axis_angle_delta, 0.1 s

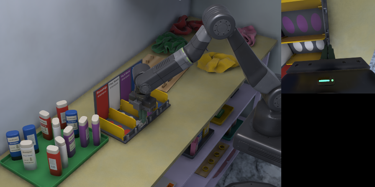R 512 307 51, -1 0 -100, -100 5 1, 2. Base. Camera -291 1509 1212, 46 -68 -58, -83 -56 0

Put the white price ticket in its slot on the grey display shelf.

position: 0.0 0.0 -0.1; rotation: -0.14 0.10 -0.99 0.3; gripper: 0.0
base: 0.0 0.0 0.0
